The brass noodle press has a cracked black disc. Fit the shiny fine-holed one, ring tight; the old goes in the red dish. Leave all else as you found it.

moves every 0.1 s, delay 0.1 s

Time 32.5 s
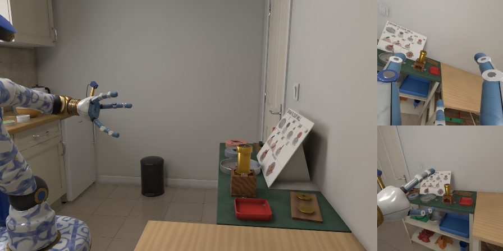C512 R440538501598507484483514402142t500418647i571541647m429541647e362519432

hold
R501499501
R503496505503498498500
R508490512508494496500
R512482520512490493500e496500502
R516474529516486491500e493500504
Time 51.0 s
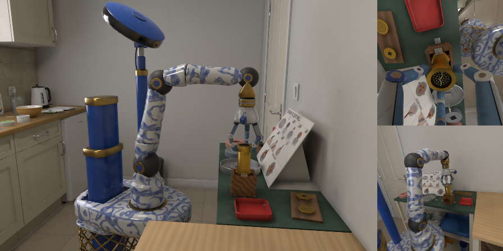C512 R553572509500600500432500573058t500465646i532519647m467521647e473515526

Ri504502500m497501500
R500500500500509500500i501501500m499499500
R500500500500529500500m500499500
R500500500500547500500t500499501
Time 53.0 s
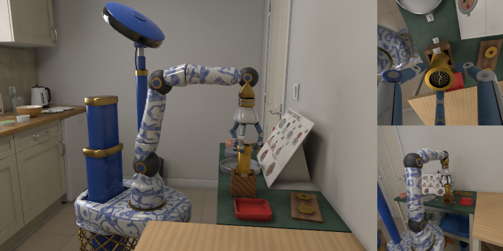C512 R553572509500600500552500415068t500458647i536521647m464521646e473515527

R500500500500556500500
R500500500500556500500
R500499500499556500500
R501499500499555500500
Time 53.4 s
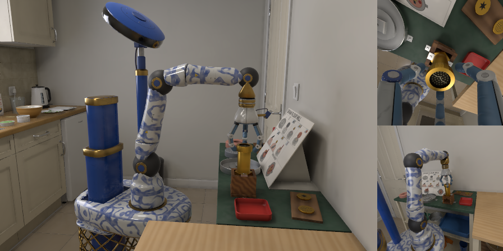C512 R553572509500600500474500404068t500458647i536521647m464521646e473515528

R501500500499556500500
R500500500500550500500t500505500i496498500m504498500
R500500500500535500500t500506500i495497500
R501500500500519500500t500506500m504497500
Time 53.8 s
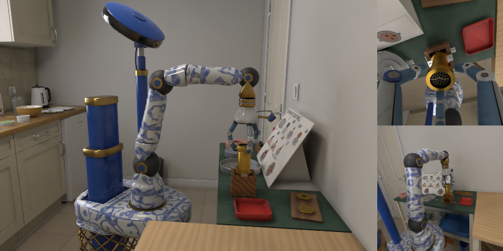C512 R553572509500600500415500447064t500461647i535520647m465520647e474515528

Rt500506500i495497500m504497500
Rt500506500i495497500m504497500
Rt500506500i495497500m500499500
Rt500510497i488493496m512493497
R500500500500492500500t500521492i474485488m527485489
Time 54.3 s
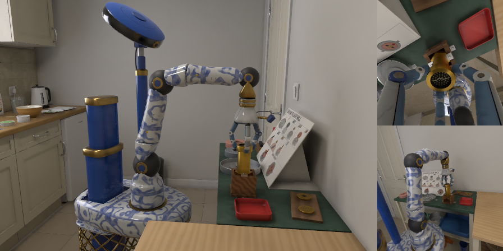C512 R553572509500600500410500456055t500467648i530518647m467519647e474515528

R499500501500471500500t500531485i463478477m539478478
R499499501500452499500t500531484i463478476m539478476
R499499501500444499500m538478478
R498499500500442500500t500530485
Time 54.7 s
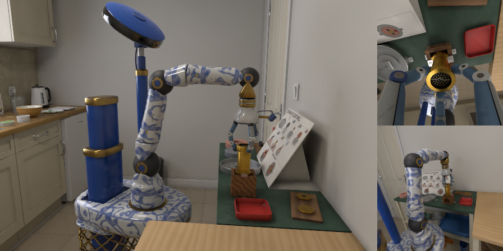C512 R553572510500600500433500426051t500469646i529516646m469519646e474515528

R498499499500443500500i462480477m537477478
R499499499501443500500
R499499499501442500500
R499499498500442500500
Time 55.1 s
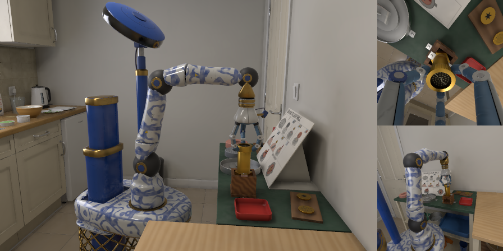C512 R553572510500600500499500400051t500469646i529516646m470519646e473515528

R499499498500444500500
R499499498501444500500
R499499497501443500500
R500499497500442500500
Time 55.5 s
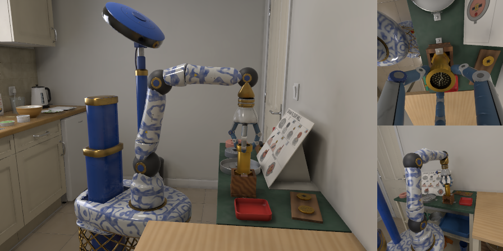C512 R552572510500600500580500440051t500469646i529516646m469518646e473515528

R500499497500443500500
R501499497501443500500i462481478
R501499497501443500500
R501499497500444500500
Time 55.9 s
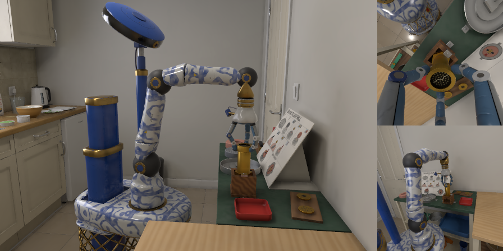C512 R552572510500600500598500521051t500469646i529516646m470518646e472515527

R502499498500443500500
R502499498500442500500
R502499498500443500500m536476478
R502499499500442500500
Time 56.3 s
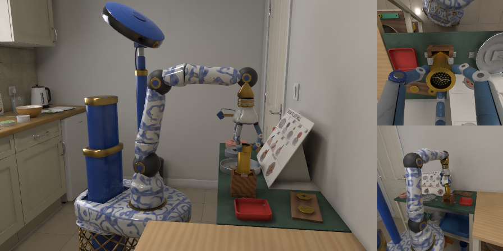C512 R552572509500600500560500580051t500469646i529516646m470519646e473515527

R503499499500443500500
R503499499500443500500t500519492i475488489m524485490
R502499500500443500500t500503499i495497499m505497499
R502499500500451500500t500499500i501500500m500501500
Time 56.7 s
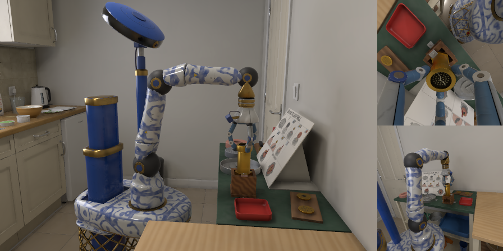C512 R552572509500600500471500596051t500469646i529517646m470518646e473515527

R501499500500473500500t500499500i501500500m499501500
R501499500500491500500t500498500i501500500m499501500
Rt500498500i501500500m499501500
R500500500t500492500i505502500m495503500
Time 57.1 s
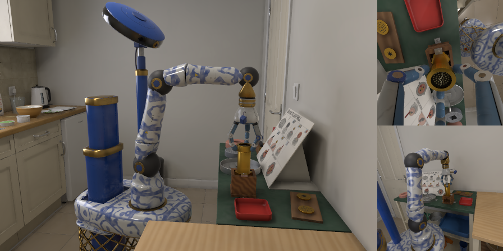C512 R553572509500600500432500574056t500467646i532519647m468519646e473515526

hold
Rm497501500
R500500500500503500500i501501500m500499500
R500500500500520500500
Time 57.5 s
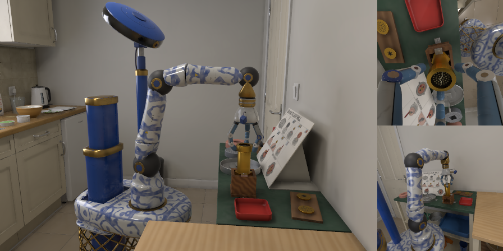C512 R553572509500600500432500573067t500459647i536520647m464522646e473515526

R500500500499540500500
R499499500499552500500
R499499500500555500500
R499500500500554500500
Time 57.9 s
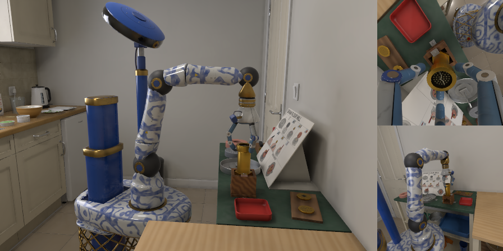C512 R553572509500600499475501597067t500459646i536521647m464521646e473515527

R500500500500553500500
R500500500500554500500
R500499500500555500500
R500500501500555500500
